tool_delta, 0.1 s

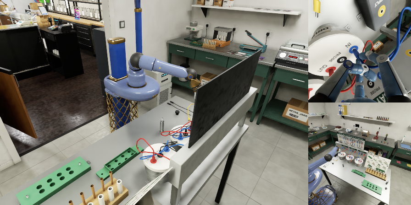R 352 641 997, 54 83 -16, 79 -56 -25, 14, tips 0 28 100, 8 3 142, -8 3 142. Base. Camera 794, 1 51 86, 100 -2 0

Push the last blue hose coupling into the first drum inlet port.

R500490509501500500486t500499499i487493492m514494492
